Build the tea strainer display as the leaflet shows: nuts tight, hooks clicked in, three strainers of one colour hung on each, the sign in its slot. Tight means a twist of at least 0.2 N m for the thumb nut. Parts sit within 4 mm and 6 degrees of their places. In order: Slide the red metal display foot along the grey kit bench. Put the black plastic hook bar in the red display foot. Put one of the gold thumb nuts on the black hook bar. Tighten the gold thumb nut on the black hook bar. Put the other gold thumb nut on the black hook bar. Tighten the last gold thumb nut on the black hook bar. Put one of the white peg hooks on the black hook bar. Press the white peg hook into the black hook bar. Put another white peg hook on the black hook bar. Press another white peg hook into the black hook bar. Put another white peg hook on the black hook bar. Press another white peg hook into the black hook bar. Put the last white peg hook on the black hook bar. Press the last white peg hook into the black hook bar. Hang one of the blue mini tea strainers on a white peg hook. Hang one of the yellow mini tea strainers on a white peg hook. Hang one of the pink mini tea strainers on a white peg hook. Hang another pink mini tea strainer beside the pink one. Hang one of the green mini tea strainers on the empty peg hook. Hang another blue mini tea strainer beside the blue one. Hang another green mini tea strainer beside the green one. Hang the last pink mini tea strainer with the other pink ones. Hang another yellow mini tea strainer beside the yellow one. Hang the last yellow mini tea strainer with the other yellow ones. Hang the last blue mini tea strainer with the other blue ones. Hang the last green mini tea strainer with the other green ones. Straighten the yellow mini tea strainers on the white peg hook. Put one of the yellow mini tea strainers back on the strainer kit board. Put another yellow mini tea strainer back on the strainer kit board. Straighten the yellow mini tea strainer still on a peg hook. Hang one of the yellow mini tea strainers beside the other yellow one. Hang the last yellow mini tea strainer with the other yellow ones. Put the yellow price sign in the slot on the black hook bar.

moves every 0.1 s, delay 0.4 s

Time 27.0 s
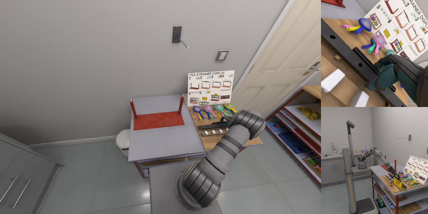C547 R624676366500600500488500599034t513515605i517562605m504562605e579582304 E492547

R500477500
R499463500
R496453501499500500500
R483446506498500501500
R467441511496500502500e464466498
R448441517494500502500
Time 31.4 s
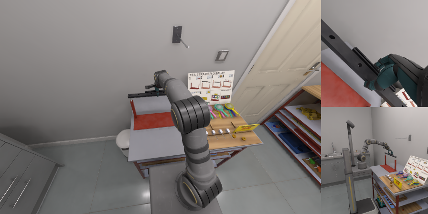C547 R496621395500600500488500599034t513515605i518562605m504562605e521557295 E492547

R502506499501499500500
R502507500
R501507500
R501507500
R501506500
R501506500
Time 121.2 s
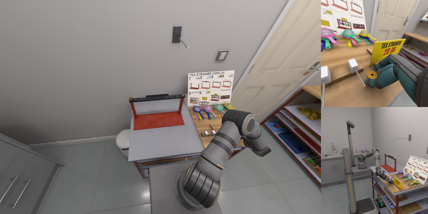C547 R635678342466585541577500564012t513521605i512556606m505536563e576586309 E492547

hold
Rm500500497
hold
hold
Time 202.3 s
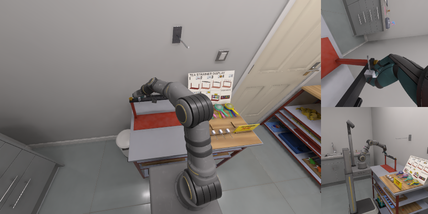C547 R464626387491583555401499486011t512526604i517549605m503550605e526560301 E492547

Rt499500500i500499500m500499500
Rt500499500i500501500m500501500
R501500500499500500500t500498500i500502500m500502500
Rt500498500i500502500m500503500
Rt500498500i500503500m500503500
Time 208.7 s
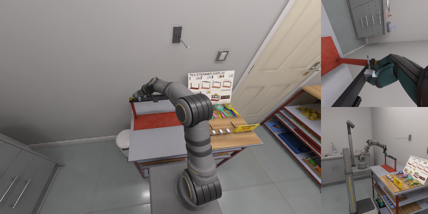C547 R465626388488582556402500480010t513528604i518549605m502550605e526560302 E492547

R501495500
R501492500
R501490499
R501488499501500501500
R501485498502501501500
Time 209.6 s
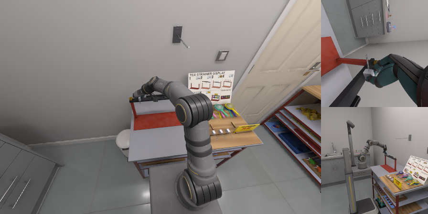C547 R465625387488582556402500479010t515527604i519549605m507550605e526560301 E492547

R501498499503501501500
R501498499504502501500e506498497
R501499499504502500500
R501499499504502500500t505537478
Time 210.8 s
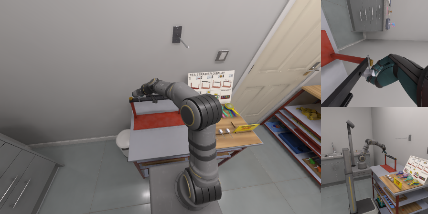C547 R465620387489574566401500484010t514528604i518549605m506550605e529556297 E492547

hold
hold
hold
hold
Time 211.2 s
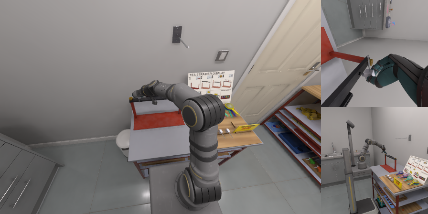C547 R465620387489571570401500485010t514528604i518549605m506550605e530556296 E492547

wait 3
R500501501501500501500
R501503501503501502500
R501505501504501503500t506537478
R502507501503501502500
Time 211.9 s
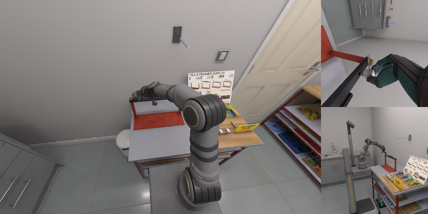C547 R465620386489570571401499486010t514528604i518549605m506550605e530556296 E492547

R502507500
R501506500
R501504499
R501502498
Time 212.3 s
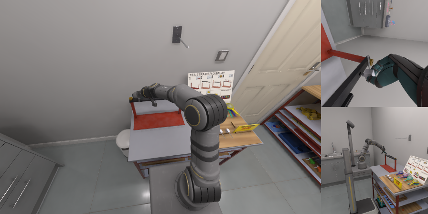C547 R465621387488567573401498487010t514528604i518549605m506550605e531556296 E492547

R501501498
R501500497
R501500499498500500500
R500500501493500499500
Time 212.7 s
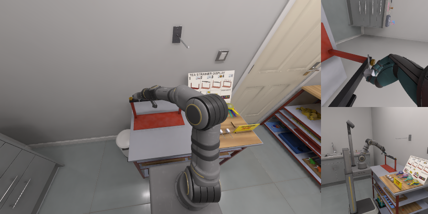C547 R465623387488567574401497487009t515528604i518549605m506550605e532556297 E492547

R500500504488500499500
R499501506484500498500
R500502507484500498500
R500503505488500498500
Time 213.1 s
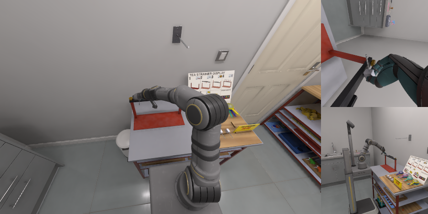C547 R465623386488567573401497487009t514528604i518549605m506550605e532556297 E492547

R501503503492500499500
hold
hold
hold
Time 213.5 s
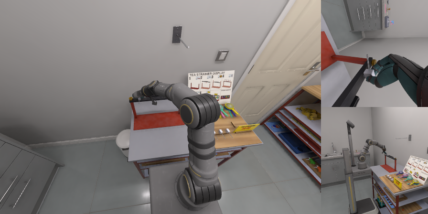C547 R465624387489578562401497487009t514528604i518549605m506550605e528558299 E492547

hold
hold
hold
R501499500500499500500
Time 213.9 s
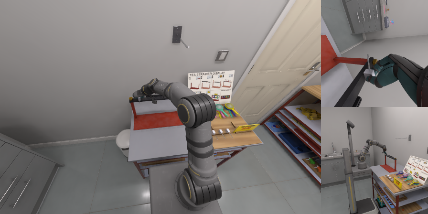C547 R465625388490581558401497487009t515528604i518549605m506550605e527559300 E492547

hold
R501499501500498500500t504529486i498480490m498488494
Rt501511497i499493498m499496499
R501500500t500499500i500501500m500501500
R501500500t500499500i500501500
Rt500499500i500502500m501502500
Rt500499500i500502500m501502500
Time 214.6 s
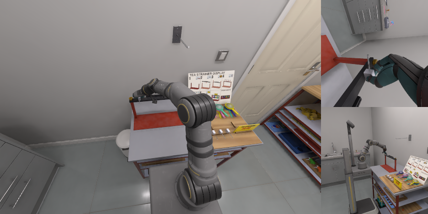C547 R465625388489581558401497486010t515527604i518549605m506550605e527559301 E492547

Rt500495500i500505500m501506500
Rt499494500i500506500m499506500
Rt498496500i499504500m498504500
Rt498499500
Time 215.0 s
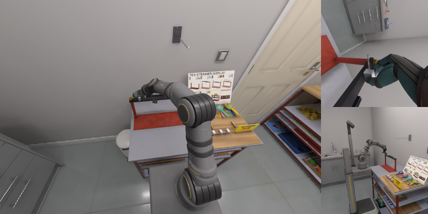C547 R465625388489581558401497485014t515525604i519552606m506552606e527559301 E492547

R501498500t499501500m498500500
R501493500
R501486500
R500482500
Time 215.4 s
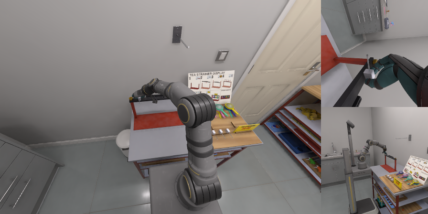C547 R465625388489581558401497485025t514520605i518557606m506557606e527559301 E492547

R501483501
R504488502
R508493504
R511497506
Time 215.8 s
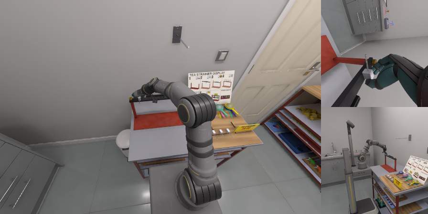C547 R465623388489581558401497485024t513521605i518557606m504557606e527559300 E492547

R512499507
R510503506
R506506504
R503508501
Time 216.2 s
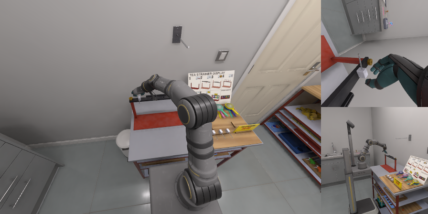C547 R466619388489581558401497485024t513521605i518557606m504557606e527558299 E492547

R501509500
R501508500
R501510500
R501510501i501500500
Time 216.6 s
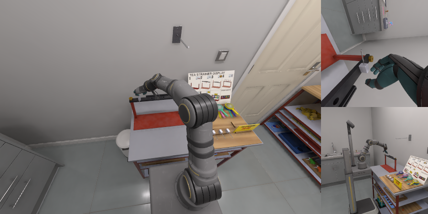C547 R469619390489581558401497485024t513521605i518557606m504557606e528558300 E492547

R501511501
hold
R501509501
R501504502
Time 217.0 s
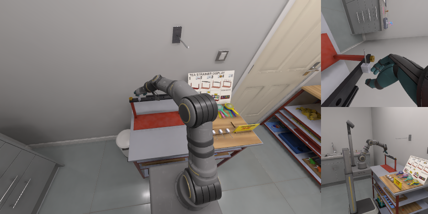C547 R468619391489581558401496486024t513521605i516557605m504557606e527557301 E492547

R501500502i503501500
R501497502
R501495501i503500500
R501495500i503500500
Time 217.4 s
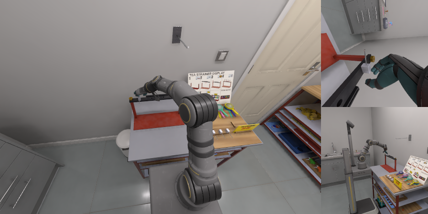C547 R468620391488580558401496486024t513521605i516557605m504557606e527557301 E492547

hold
Ri499500500
hold
hold
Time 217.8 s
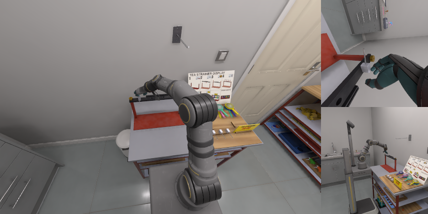C547 R469621390489581558401496485024t513521605i518558605m504557606e528559300 E492547

R501489497t500496500i499504500m500505499
R504479493
R517470486499499500500t500496500
R534469480497498499500
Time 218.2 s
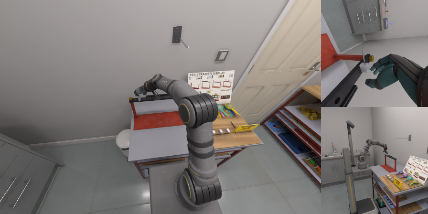C547 R469620390489581558401497485024t513521605i518558605m504557606e528558300 E492547

R557480477495497499500
R574495476493496499500
R585509476493496500500
R589517476493497500500
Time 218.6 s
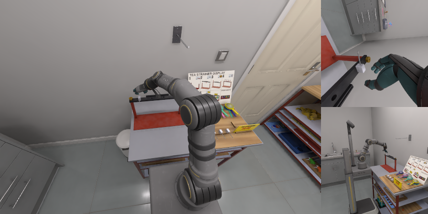C547 R471614387489581557401497485032t513517605i518562605m504562605e528557297 E492547

R590521476495497500500
R589524476496498500500
R588526475497498500500
R587527474497499500500
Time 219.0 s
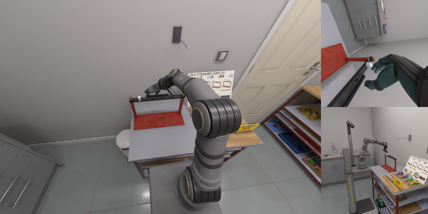C547 R493612380487585552402497481033t513517604i518562605m504562605e534552289 E492547

R587528472
R587529471499501500500
R586530469
R585531468501502500500e527507508
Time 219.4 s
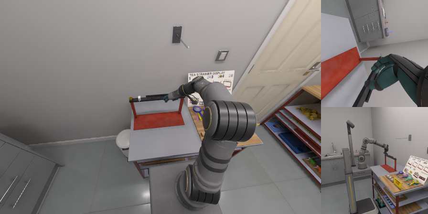C547 R520619372486586549402496479033t513517604i518562605m504562605e539551286 E492547

R584532467502502499500
R583532466503503499500
R582533466504504499500
R580535466504505498500
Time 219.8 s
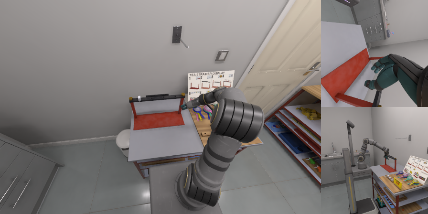C547 R547628363486587548402495480033t513517604i518562605m504562605e545552287 E492547

R578539466505505498500
R572543468505505498500
R557550474504504498500
R538553482503503498500
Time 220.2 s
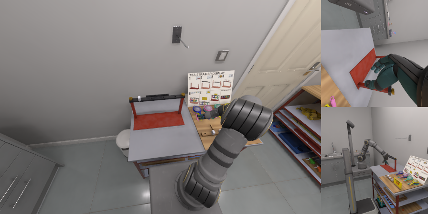C547 R573638352488585552402496483033t513517604i518562605m504562605e554555290 E492547

R520548490
R508539496
R502524499
hold
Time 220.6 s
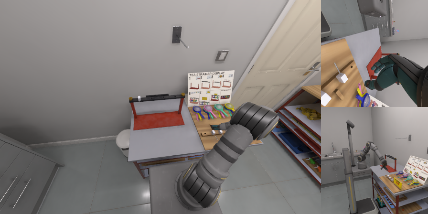C547 R594650343492582556401498488033t513517604i518562605m504562605e566562294 E492547

hold
hold
hold
hold
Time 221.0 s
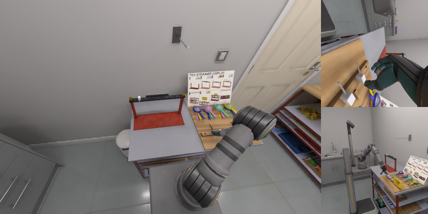C547 R598664341493582557401500488033t513517604i518562605m504562605e574571298 E492547

hold
R500506505
R499512509500499500500
R498518513
R498520514
R498518513
R498516512
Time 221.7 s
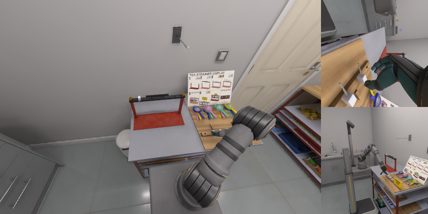C547 R598665341493582557401500489033t513517604i518562605m504562605e574571298 E492547

hold
hold
hold
R500500501t500504500i500498500m500498500
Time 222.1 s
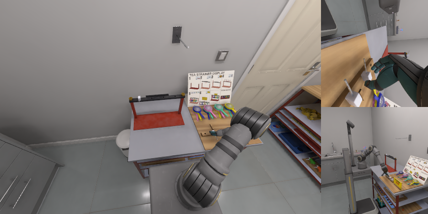C547 R598670345493582557401500488033t513517604i518562605m504562605e576576301 E492547

Rt500506500i500496500m500496500
hold
Rt500505500i500496500m500496500
Rt500504500i500496500m500496500
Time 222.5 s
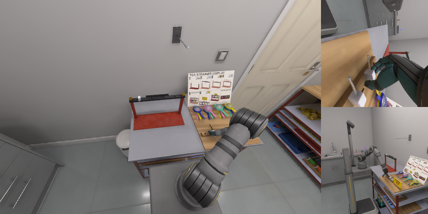C547 R597673347493582557401500488033t513517604i518562605m504562605e577578302 E492547

Rt500504500i500496500m500496500
Rt500504500i500496500m500496500
Rt500504500i500496500m500496500
Rt500504500i500496500m500496500
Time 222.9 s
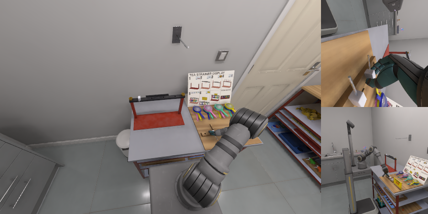C547 R597673347493582557401500488022t513523605i518558605m504558605e577578302 E492547

Rt500499500i500496500m500496500
Rt500503499i500499500m499500500
Rt500509497i500496498m500499499
Rt501515496i500494498m500499499
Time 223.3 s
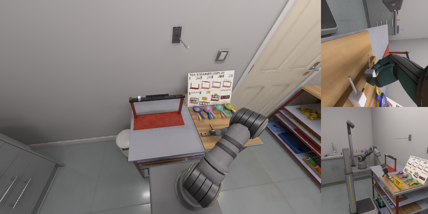C547 R597673347493582557401500488014t513526605i518553605m504553605e577578302 E492547

Rt501515495i500493497m500497498
Ri499492497m500496498
Rm500495498
hold
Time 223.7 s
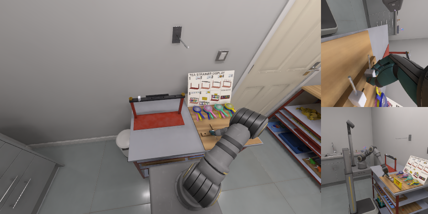C547 R597673347493582557401500488013t513527604i518552605m503553605e577578302 E492547

hold
R499492500
R499483500
R499470500
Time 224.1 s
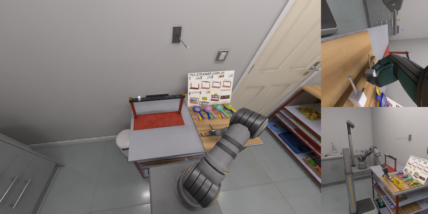C547 R597673347493582557401500488011t513529604i517552605m503553605e577578302 E492547

R497460502
R485450508500499500500
R469444515499498501500
R450445524499497502500
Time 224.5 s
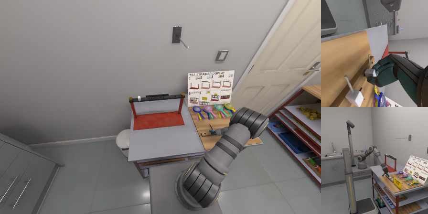C547 R597670347493582557401500488011t513529604i517552605m503553605e576577302 E492547

R437448530499497502500
R428453533500497502500
R424456535500497502500
R421459535501497502500
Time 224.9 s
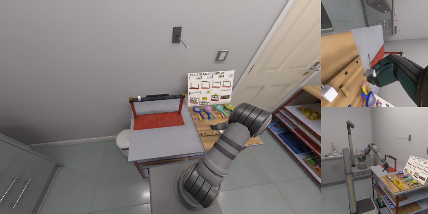C547 R592655350492582557401500487011t513529604i517552605m503553605e570568299 E492547

R421460534501497501500
R420461534502498501500
R419462532503499501500
R419463531504500501500
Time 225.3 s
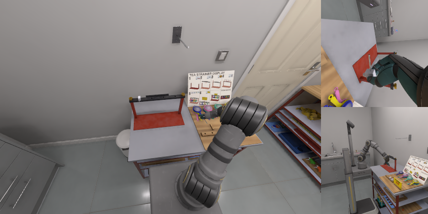C547 R570640360489582556401498484011t513529604i517552605m503553605e557558294 E492547

R418464530505500501500
R417465529506500501500
R415466528506501501500
R415467526507502501500
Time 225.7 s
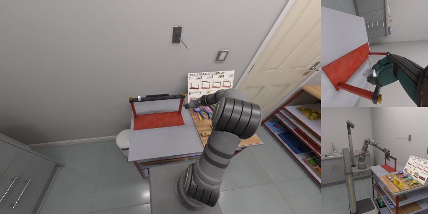C547 R545628371488581558402498482011t513529604i517552605m503553605e547553290 E492547

R414469525508502501500
R416475523509503501500
R421485521509503501500
R441504515507503501500e492505513
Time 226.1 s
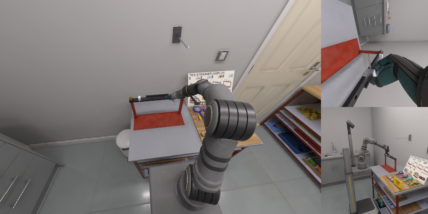C547 R519617380488578562402498482011t513529604i517552605m503553605e540551286 E492547

R463522510
R484532505503501500500
R495532502
R499522501
